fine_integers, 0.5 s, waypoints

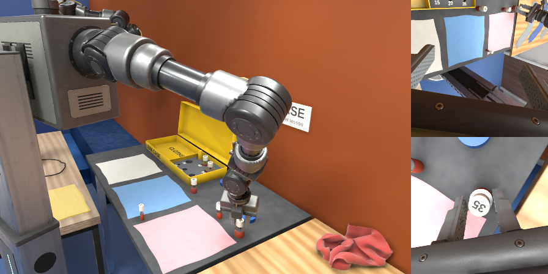R 336 -478 853, 32 12 -94, 34 -94 0, 34. L 535 176 1256, -16 -63 -76, -47 -63 62, 110. Base. Camera -350 -877 1427, 74 59 -34, 63 -78 1
33640,-47794,85318,-29895,-5299,-5268,3412,53524,17630,125641,23473,-6635,197,10997,0,0,0

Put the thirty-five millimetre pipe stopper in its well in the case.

33687,-47816,85269,-29895,-5290,-5262,1832,53551,17634,125628,23473,-6633,195,10997,5,-1,-3
